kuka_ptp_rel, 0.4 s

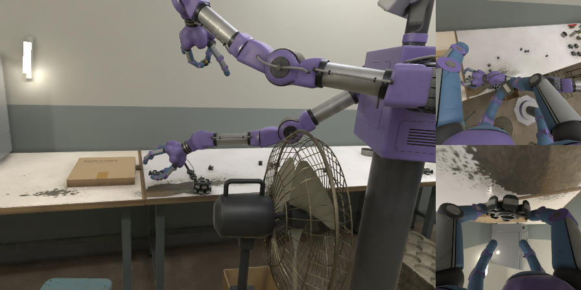R joints 47 2 36 15 -30 -44, 949 -273 857, 83 2 -55, 37 72 59, 105, tips 0 -74 179, 61 8 179, 0 51 178, -52 0 178. L joints 89 -20 35 95 -134 146, 697 -171 1350, -9 -70 -71, -52 -57 63, 12, tips 0 16 177, 116 0 177, 0 -16 177, -116 0 177. Camera 418 1075 1342, 16 -96 -25, -98 -18 5

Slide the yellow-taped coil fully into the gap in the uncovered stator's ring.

R: PTP_REL {A1 -11.67, A2 1.81, A3 23.64, A4 3.41, A5 -15.40, A6 5.61}
R: GRIP(88.3)
R: SET_thumb({thumb_x 0.0, thumb_y 0.4, thumb_z 0.3})
R: SET_index({index_x 4.1, index_y -2.0, index_z 1.4})
R: SET_middle({middle_x 0.0, middle_y 4.4, middle_z 1.0})
R: SET_ring({ring_x -4.4, ring_y 0.0, ring_z 1.0})
L: PTP_REL {A1 0.06, A2 0.04, A3 -0.16, A4 -0.03, A5 0.09, A6 -0.14}
L: GRIP(0.5)
